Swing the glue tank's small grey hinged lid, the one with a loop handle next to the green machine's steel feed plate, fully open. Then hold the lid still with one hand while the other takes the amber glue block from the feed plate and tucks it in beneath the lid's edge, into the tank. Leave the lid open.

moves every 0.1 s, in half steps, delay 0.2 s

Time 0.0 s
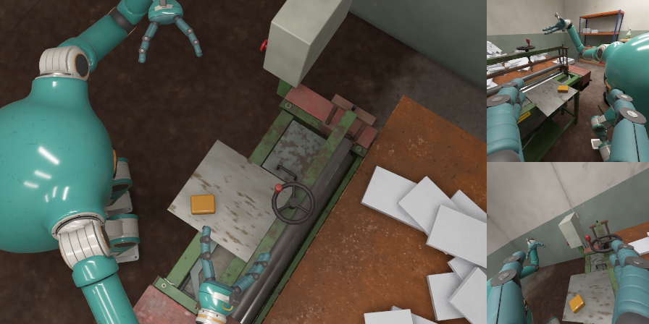C572 R505801297532508594586540468126t500425646i512574647m488574647e449860233 L465829428514517402401508488126t500575645i512426647m488426647e421885485

hold
R500494500 L500494500
R498482499e506490505 L498482499e506486495
R498468499e510476507 L498468499e507472490
R497454500501500498500e510464507 L498456499501500498500e509460491
R497446500e511454505 L500446500e514452495
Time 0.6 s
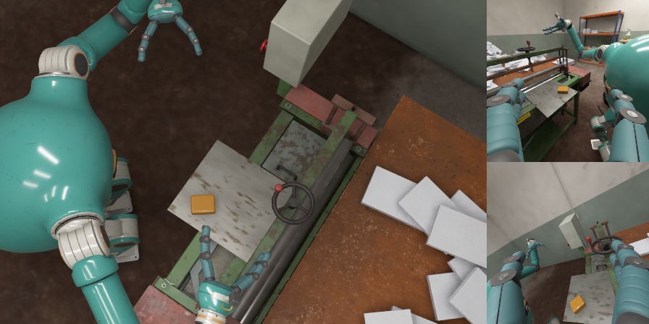C572 R505798297532508594586540468126t500425646i512574647m488574647e450859233 L464826428514517402401509488126t500575645i512426647m488426647e422884485

R498450499e506454505 L500450500e508454496
R500454500e503456502 L500454500e502456494
R500458500e502458504 L499458502e500460493
R498458499e500458503 L499458502e500458493
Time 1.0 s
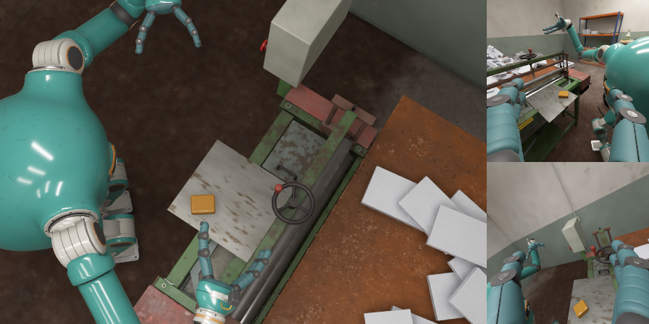C572 R504787297532507595586540468126t500425646i512574647m488574647e451850234 L464815428514517402401509488126t500575645i512426647m488426647e424874483

R500460500e499460504 L500460500e497458493
R500460500e499458504 L500458500e496458492
R502462501e498460503 L500462500e494458491
R504470501e496466505 L503470500e489464487
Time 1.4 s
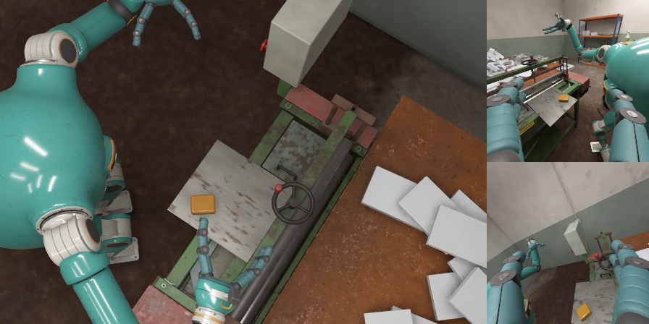C572 R504777297532507595586540468126t500425646i512574647m488574647e452840235 L464806428514517402401509488126t500575645i512426647m488426647e424865482

R506488502499500502500e495478506 Le485478487
R504502501 L503500500499500502500
hold
R500500500
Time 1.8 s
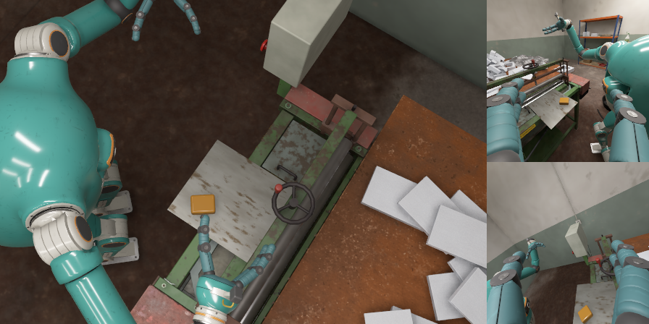C572 R505773297532508595586540468126t500425646i512574647m488574647e451833236 L464801428514517402401509488126t500575645i512426647m488426647e422857479

hold
hold
L504502491505494504500t500492500i500508500m500508500
L508504479510488507500t500488500i500512500m500512500
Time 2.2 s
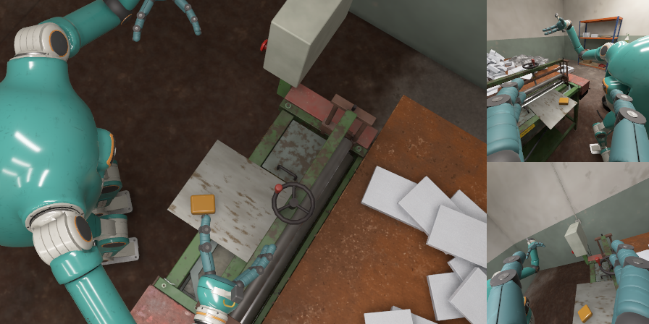C572 R505773297532508595586540468126t500425646i512574647m488574647e451834236 L465801428514516402401508488126t500575645i512426647m488426647e422858479

L511508468512482511500t500489500i500511500m500511500
L514510463512478514500t500491500i500511500m500511500
L516512457515474516500t500493500i500511500m500511500
L520514452518472516500t500494500i500511500m500511500
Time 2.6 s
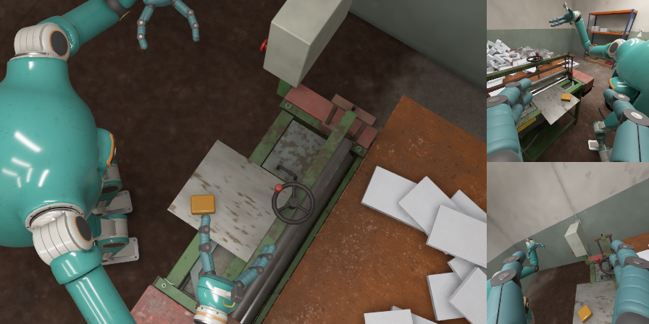C572 R505773297532508595586540468126t500425646i512574647m488574647e451834236 L467803423522524406403503478108t500563646i512438647m488438647e421856481

L521516451518472516500t500494500i500511500m500511500
L522518452518472516500t500494500i500511500m500511500
L525520452519472514500t500493500i500511500m500511500
L526520450519472514500t500492500i500511500m500511500
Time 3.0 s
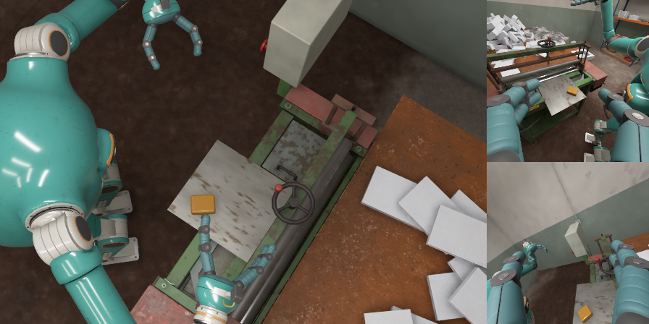C572 R505773297532508595586540468126t500425646i512574647m488574647e451834236 L471806414535538414408496461089t500556646i512450647m488450647e420849485

L527524448519472514500t500491500i500512500m500512500
L530526448519472514500t500491500i500512500m500512500
L533530447519472514500t500491500i500512500m500512500e569444476
L536534447519472514500t500491500i500512500m500512500
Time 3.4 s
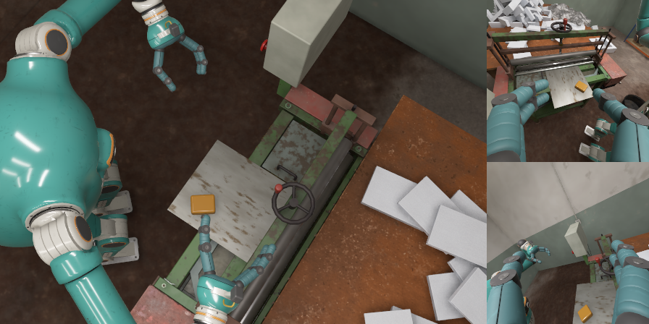C572 R505773297532508595586540468126t500425646i512574647m488574647e451834236 L478812402547556432420494440064t500546646i512465647m488465647e427836488

L541540443521472512500t500489500i500506500m500506500
L545546444522472511500t500488500i500505500m500505500
L551556443521472508500t500487500
L557564442521474505500t500496499i500505499m500505499
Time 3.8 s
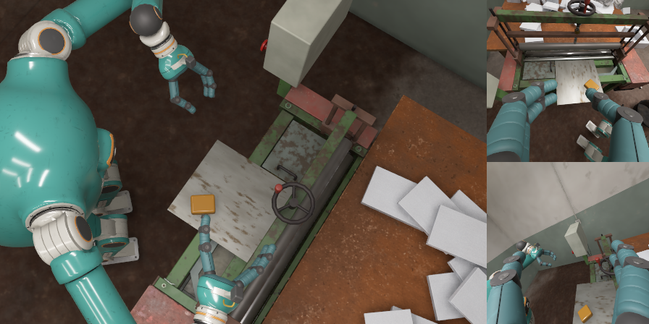C572 R505773297532508595586540468126t500425646i512574647m488574647e451834236 L487821391553570452435497424041t500534646i512476647m488476647e443825480

L560570447519478504500t500488496i500510497m500510497
L563574454516480502500t500497500i500499500m500499500
L564578462512484497500i500497501m500497501
L562580468509488491500i500495501m500495501
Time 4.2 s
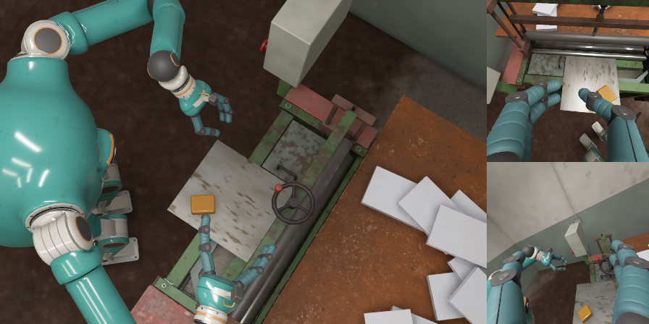C572 R505773297532508594586540468126t500425646i512574647m488574647e451834236 L498833381556577471449505414026t500525645i512481646m488481646e458822463

L562584476505492489500t500501500
L563586481502496487500
L565588488497500483500
L565588492494502481500
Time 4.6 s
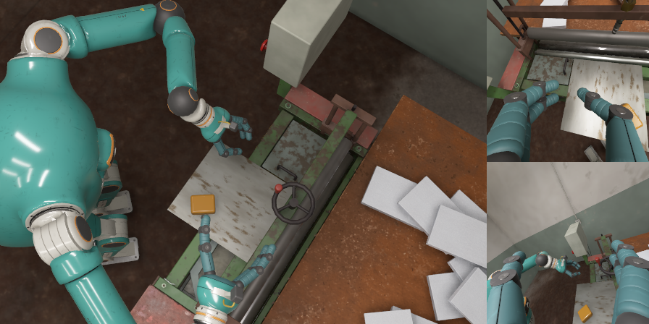C572 R505773297532508594586540468126t500425646i512574647m488574647e451834236 L514852373563576484459515410027t500523646i512479646m488479646e462829453

L562586493496502485500
L561580490497502490500
L554566490496502495500
L543552492
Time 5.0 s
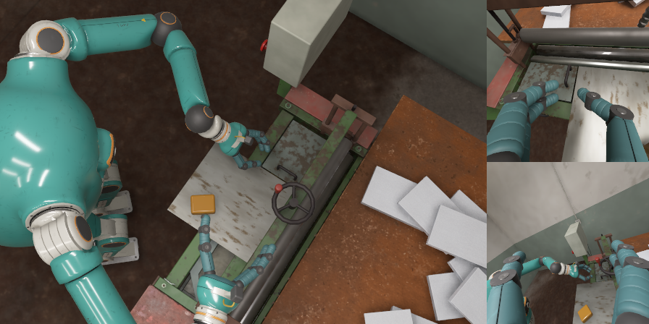C572 R505773297532508594586540468126t500425646i512574647m488574647e451834236 L528870371572567482460518410028t500523645i512478646m488478646e459839451

L529536494
L518524496500500500500
L508510499
hold
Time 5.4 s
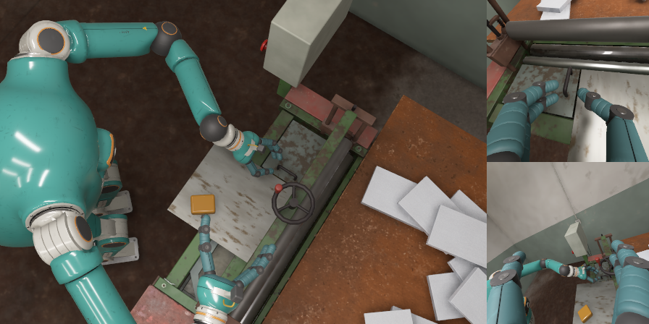C572 R505773297532508595586540468126t500425646i512574647m488574647e451834236 L536880369572566481460518410028t500523645i512478646m488478646e459844447

L502500501
hold
L500500500
hold
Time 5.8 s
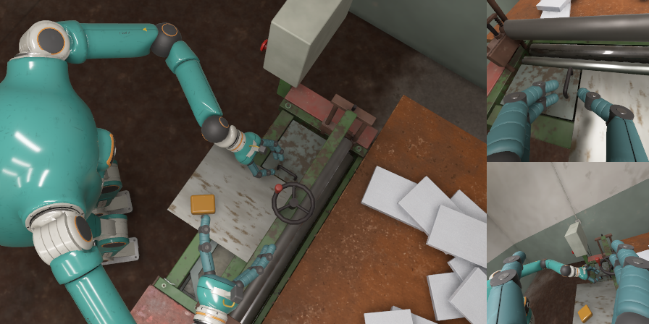C572 R505773297532508595586540468126t500425646i512574647m488574647e451834236 L537881369573566481460518410028t500523645i512478646m488478646e459844446

hold
hold
L516512499
L531524498500498500500
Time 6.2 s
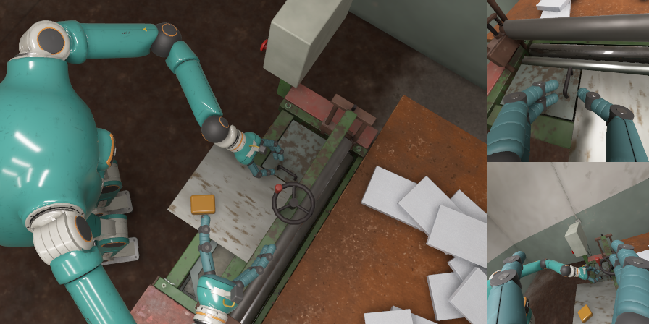C572 R505773297532508595586540468126t500425646i512574647m488574647e451834236 L537881369573566481460518410028t500523645i512478646m488478646e459844446

L536530494
L535528493
L526522494
L515514496
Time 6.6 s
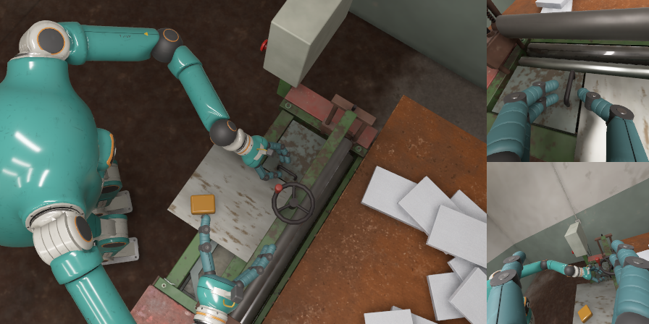C572 R505773297532508595586540468126t500425646i512574647m488574647e451834236 L543886368573566482461518410028t500523645i512478646m488478646e460845442

L506508499
L501502498
hold
hold
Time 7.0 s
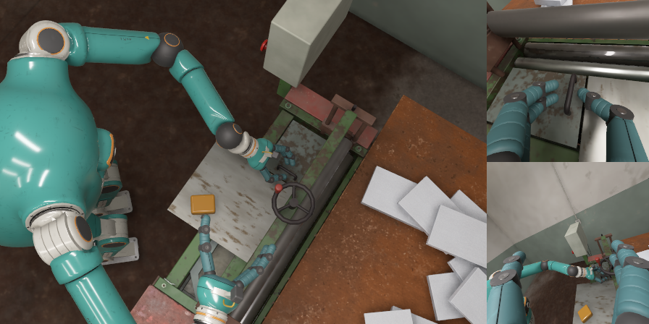C572 R505773297532508595586540468126t500425646i512574647m488574647e451834236 L546889368573566482461518410028t500523645i512478646m488478646e460846439

L500502500t500496500i500504500m500504500
L502504501t500495500i500505500m500505500
hold
L500502500t500495500i500505500m500505500
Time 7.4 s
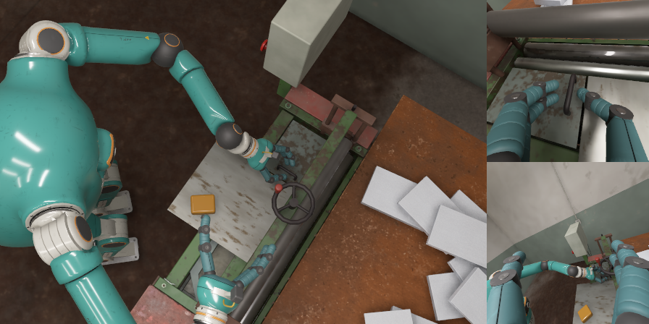C572 R505773297532508595586540468126t500425646i512574647m488574647e451834236 L546889368573566482461518410027t500522645i512479646m488479646e460846439

Lt500495500i500505500m500505500
Li500505500m500505500
Lt500495500i500505500m500505500
Lt500501500i500505500m500505500
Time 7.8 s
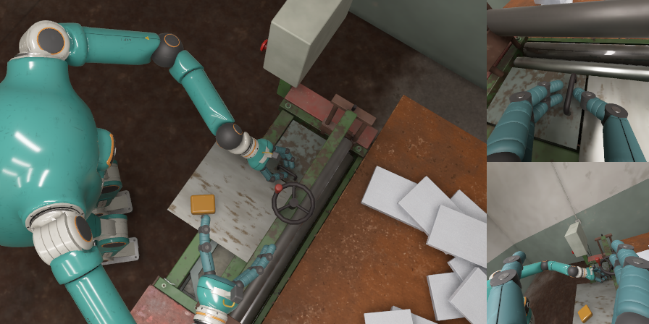C572 R505773297532508595586540468126t500425646i512574647m488574647e451834236 L546889368573566482461518410013t500516645i512486647m488486647e460846439

Lt500501500i500505500m500505500
Li500505500m500505500
Li500505500m500505500
Lt500496499i500502499m500502499
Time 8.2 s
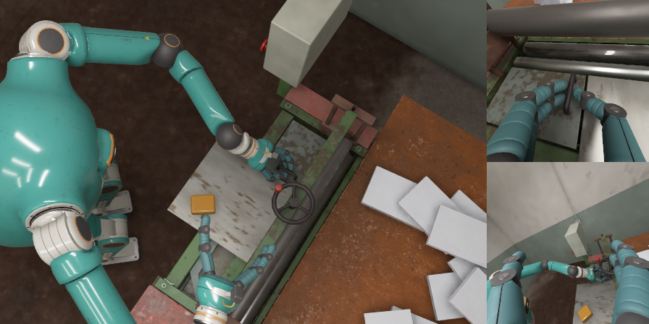C572 R505773297532508595586540468126t500425646i512574647m488574647e451834236 L546889368573566482461518410007t500516646i512491647m488491647e460846439

Lt500488495i500507496m500507496
Rt500508500i500492500m500492500 Lt500480491i500513493m500512493
Rt500512500i500488500m500488500 Lt500477489i500516492m500514493
Rt500511500i500489500m500489500 Li500516492m500511495
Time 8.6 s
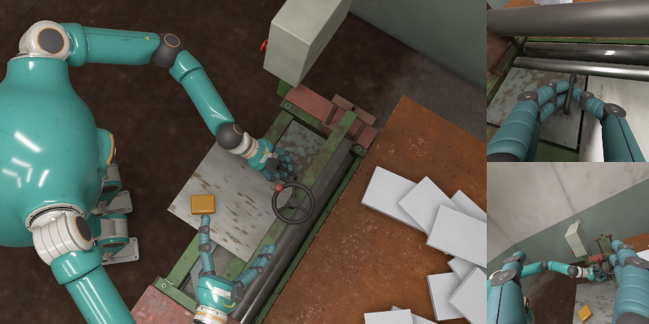C572 R505773297532508595586540468126t500425646i512573647m488573647e451834236 L546889368573566481461518410001t500513645i512494646m488497645e460846439

Rt500509499i500490499m500490499 Li500517491
Rt500507500i500491500m500491500
Rt500506500i500496500m500496500
Rt500501500
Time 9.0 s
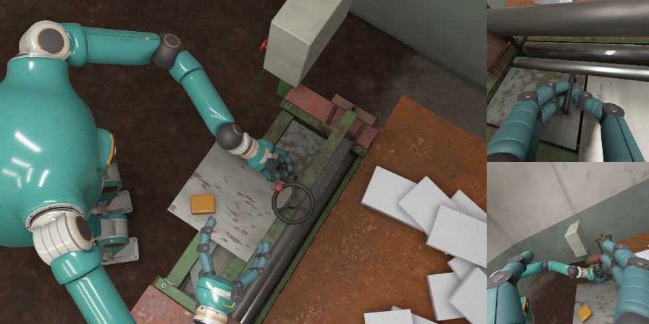C572 R505773297532508595586540468102t500439646i512558647m488558647e451834236 L546890368573566481461518410000t500511645i512494646m488499644e460846439

Rt500502501i500494500m500494500
Rt500499500i500498500m500498500
Rt500501500
Rt500513500i500492500m500492500
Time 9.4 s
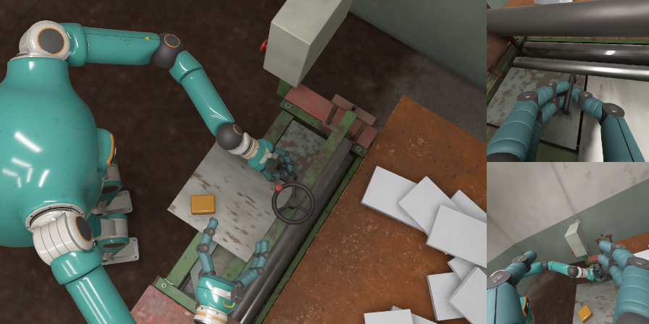C572 R505773297532508595586540468094t500443646i512553647m488553647e451834236 L546890368573566481461518410000t500511645i512494645m488499644e460846439

Rt500503500i500501500m500501500
R496510502497498498500t500505500i500496500m500496500 L500492503497500500500
R485528507493496493500t500495499i500504500m500504500 L502480504494498501500
R476548512489492487500t500497499 L506466509489496502500
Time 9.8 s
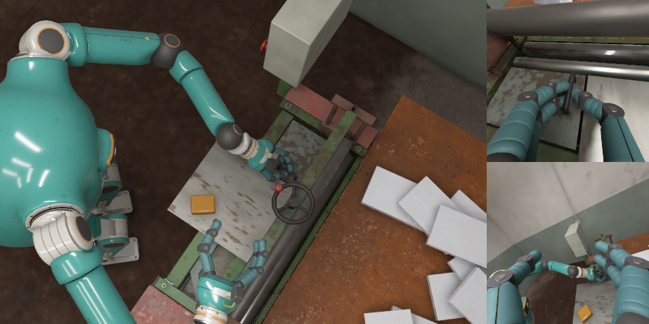C572 R505773297532508595586540468084t500449646i512550647m488550647e451834236 L546890368573566481461517410000t500511645i512494646m488499644e460846439

R467568518483490483500 L509448514482496502500
R464582523478488482500 L512444521476494505500
R464588526476488482500 L517436527473492507500
R467590528474488481500 L523430536473490507500
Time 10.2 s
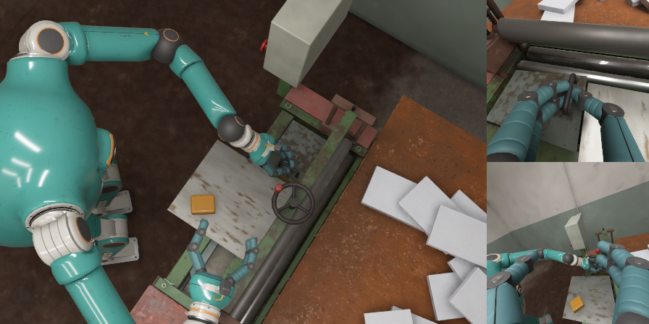C572 R500783299528513595591530470090t500446646i512553647m488553647e449841238 L547884369572565477462509408000t500511645i512494645m488500644e460845442

R468590531473488483500 L528432543471488509500
R472592532472488487500 L532440548470488508500
R475592534471488489500 L536444553470486508500
R479590536471488489500 L538452557473486510500
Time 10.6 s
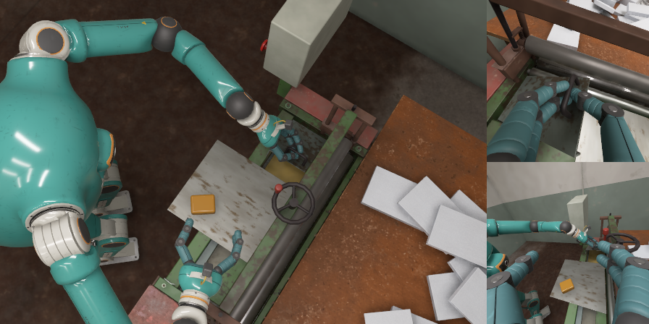C572 R492805306522529593596510474090t500446645i512553647m488553647e443851240 L552868376570564467470485406000t500510644i512494646m488500644e460840448

R482590539471490492500 L540458561473486510500t500482490i500519490m500508496
R485592541472490495500 L542468562473486510500
R488590541471490496500 L542474562475486511500
R491590543470490498500 L538482557479488509500t500483491i500521489
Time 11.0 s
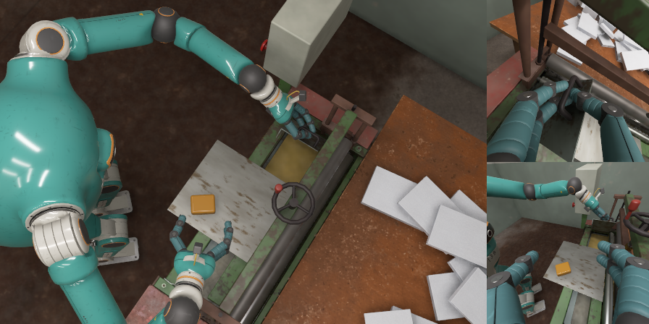C572 R487826314517547587598498482090t500446645i512553647m488553647e438857242 L560859387569561461480464409000t500509644i512493646m488500644e459837453

R494590545468488499500 L532490548484490508500
R497590545470488501500 L524494535488492506500
R500588547469488502500 L515498523492496504500
R502588548469488505500 L508498513496498502500
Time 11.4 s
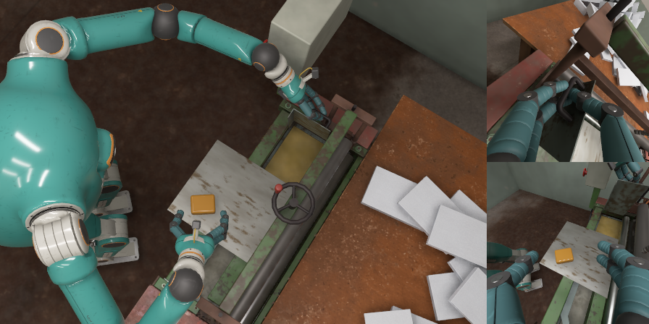C572 R485846323511565575599493492090t500446645i512553647m488553647e438859243 L567855398568559457490449414000t500509643i512493647m488500644e460834454

R506586549469488505500
R508580547471488506500e553502536 L504500505
R507566542476490505500e548508540
R507550532484492505500e535508533
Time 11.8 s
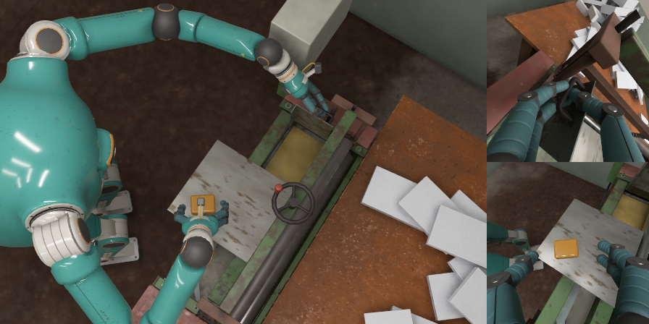C572 R485865333502580560600496502090t500446645i512553647m488553647e446857246 L568855400568559456492446416000t500509643i512493646m488500644e460834454

R505532521489496505500
R505516511493498503500 Lt500484492i500521488
hold
hold
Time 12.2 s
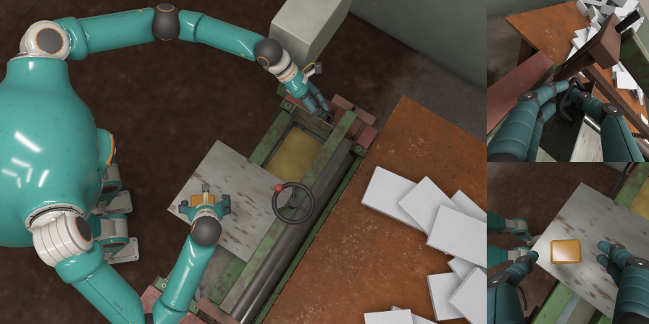C572 R486875339496586550600500508090t500446645i512553647m488553647e454858253 L568855400568559456492446416000t500509643i512493646m488500644e460834454

R500500500
hold
hold
R496518502
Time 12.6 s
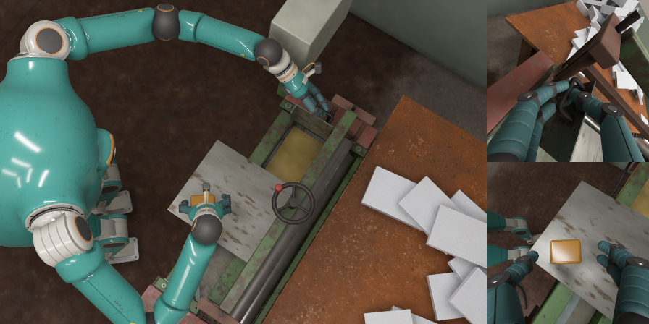C572 R486875339496587550600500508090t500446645i512553647m488553647e455858254 L568855400568559456492446416000t500509643i512493646m488500644e460834454

R491536506
R489548505
R492552504
R496548502
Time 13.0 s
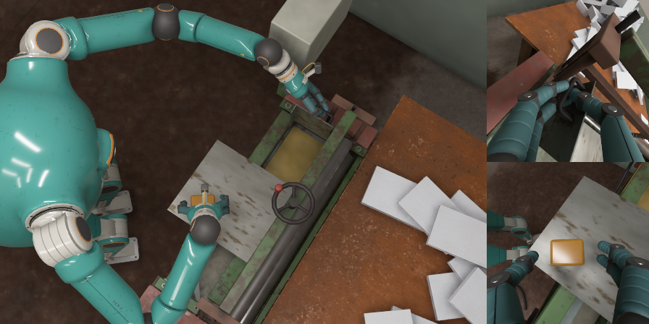C572 R485880340496587550600500508090t500446645i512553647m488553647e453860253 L568855400568559456492446416000t500509643i512493646m488500644e460834454

R499538502
R500526500
R502514501
R502506501
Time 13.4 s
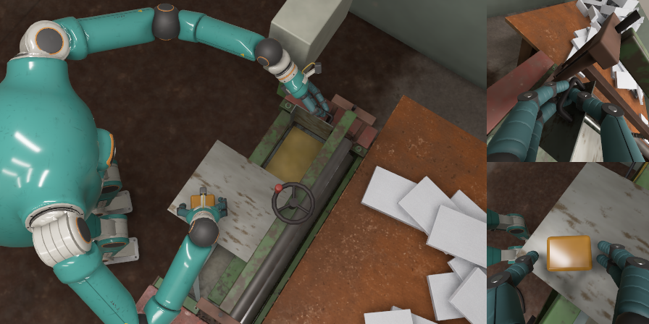C572 R484890340496587550600500508090t500446645i512553647m488553647e448863253 L568855400568559456492446416000t500509643i512493646m488500644e460834454

Lt500485493i500522488
hold
hold
Rt500507500i500496500m500496500
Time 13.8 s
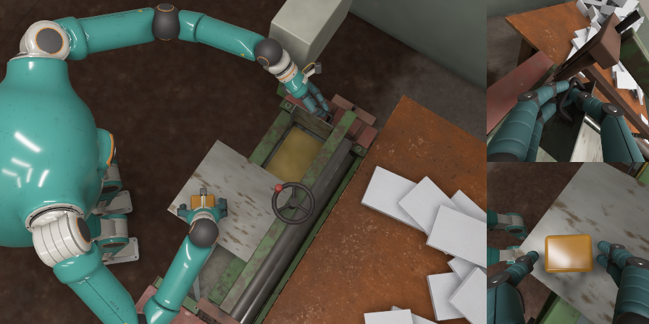C572 R484891340496587550600500508090t500446645i512553647m488553647e447864253 L568855400568559456492446416000t500509643i512494646m488500644e460834454

hold
hold
Rt500502500i500496500m500496500
Ri500496500m500496500
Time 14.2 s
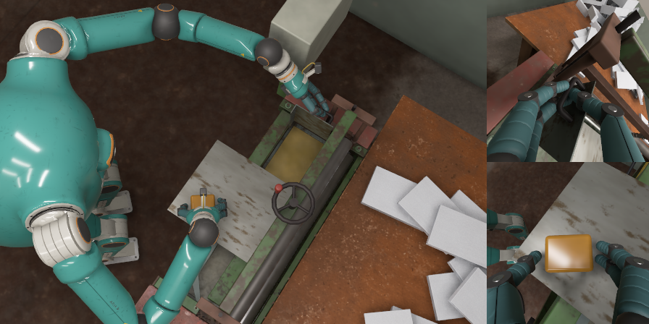C572 R484891341496587550600500508082t500451645i512550647m488550647e447864253 L568855400568559456492446416000t500509644i512494646m488500644e460834454

Ri500496500m500496500
Rt500502500i500496500m500496500
Rt500503500i500496500m500496500 Li500522487
Rt500503500i500496500m500496500
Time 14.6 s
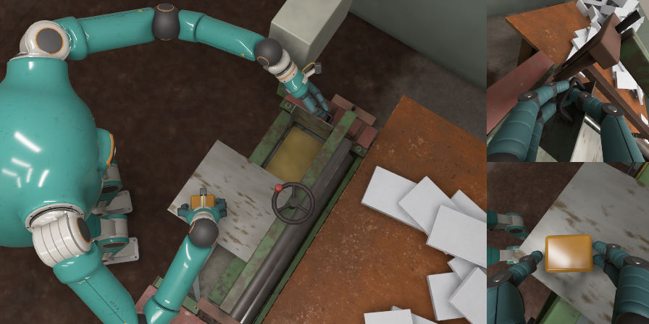C572 R484891341496587550600500508077t500452645i512546647m488546647e447864253 L568855400568559456492446416000t500509644i512494646m488500644e460834454

Rt500503500i500495500m500495500
Rt500505500i500495500m500495500
Ri500495500m500495500
Rt500501500i500499500m500499500
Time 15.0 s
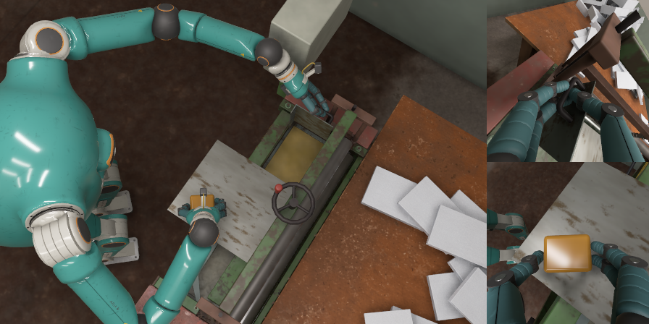C572 R484891341496587550600500508069t500456645i512542647m488541647e447864253 L568855400568559456492446416000t500509644i512494646m488500644e460834454

Rt500509499i500493499m500493499
Rt500518498i500487498m500487498
Rt500524496i500482497m500482497
R500494500
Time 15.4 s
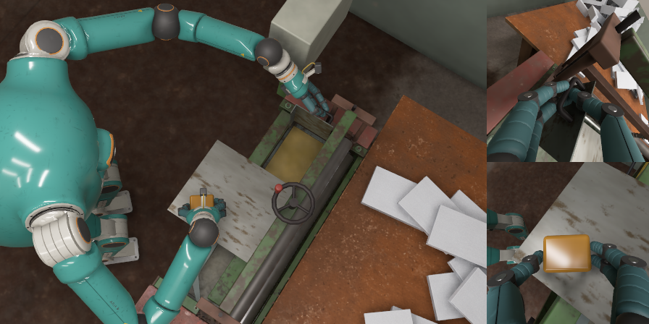C572 R484891341496587550600500508066t500457645i512540647m488540647e447864253 L568855400568559456492446416000t500509644i512494646m488500644e460834454

R500480500t500524495i500481497m500481497e505498504
R502464504500502500500
R505452511499506504500
R505452516499512509500
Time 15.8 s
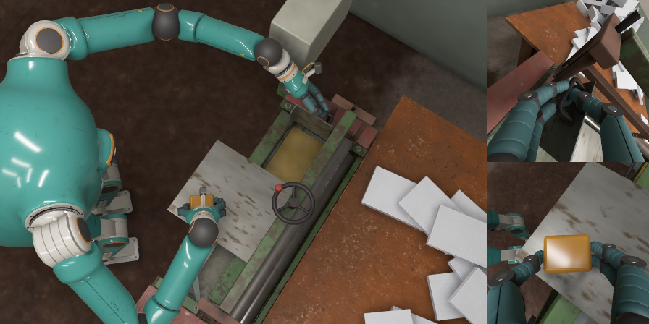C572 R484888340496587550600500508064t500458645i512540647m488540647e448864253 L568855400568559456492446416000t500509644i512494646m488500644e460834454

R508464520497522515500 Lt500485493i500523486
R507476525494528518500
R508482526493530520500
R512484528494530518500
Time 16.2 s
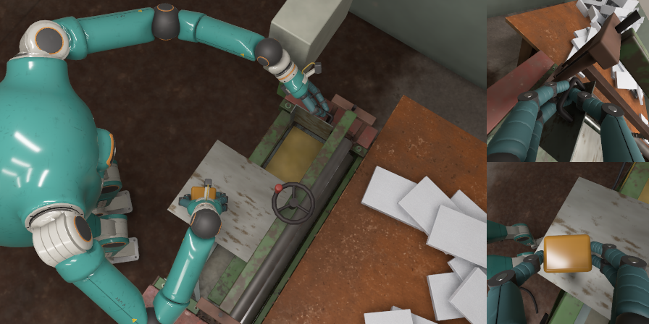C572 R485879344495587549600509495064t500458645i512540647m488540647e455861257 L568855400568559456492446416000t500509644i512494646m488500644e460834454

R513484529493530517500
R516484529491532516500e541482529
R518484530491532516500e544468522
R519486528491532516500e545462520
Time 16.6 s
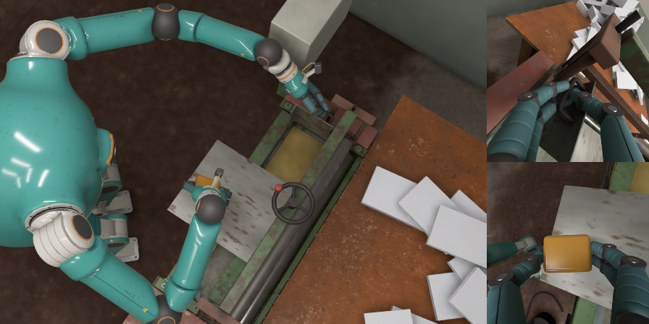C572 R487876350493589545594521473064t500458645i512540647m488540647e462861264 L568855400568559456492446416000t500509644i512494646m488500644e460834454

R521486530491532513500e543466526
R523488529489532512500e538470533
R527488532487532511500e540464534
R504502501500502500500 L502502501500500500500
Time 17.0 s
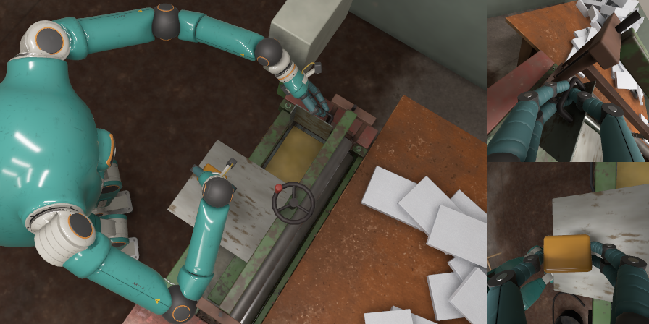C572 R491874356493591540582528449064t500458645i512540647m488540647e472854269 L568855400568559456492446416000t500509644i512494646m488500644e460834454

hold
hold
hold
hold
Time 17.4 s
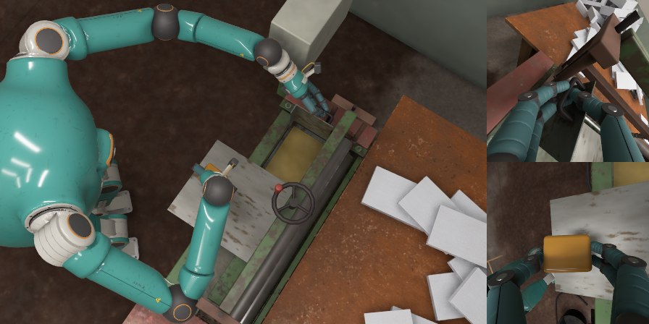C572 R491873356494592540581528449064t500458645i512540647m488540647e473853270 L568855400568558456492446416000t500509644i512494646m488500644e460834454

R498510513501504498500
R495520524504508495500
R494530535505514494500
R498534540504522491500
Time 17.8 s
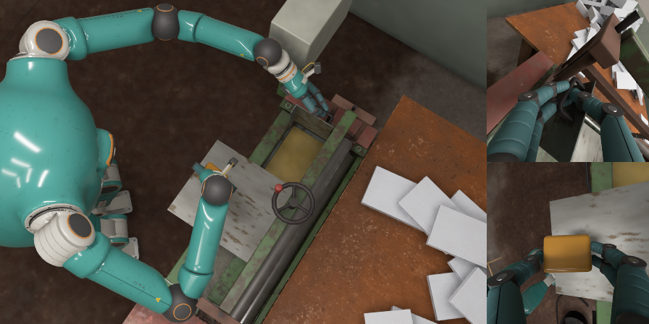C572 R491875357496591541580527447064t500458645i512540647m488540647e472854270 L568855400568558456492446416000t500509644i512494646m488500644e460834454

R501532543505526489500
R507530545504530488500
R518524540501532488500
R527514534498532489500
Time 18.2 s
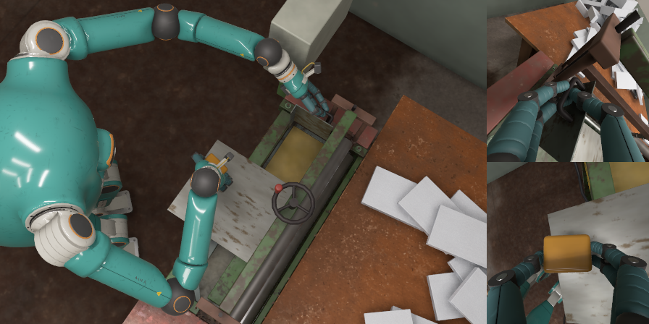C572 R491882366509590543572524435064t500459645i512540647m488540647e470860275 L568855400568558456492446416000t500509644i512494646m488500644e460834454

R541504525494532491500
R552496517493532493500e518498547
R562490513492532494500e526484543 Lt500486493i500523485m500507496
R569488510490532493500e539462535
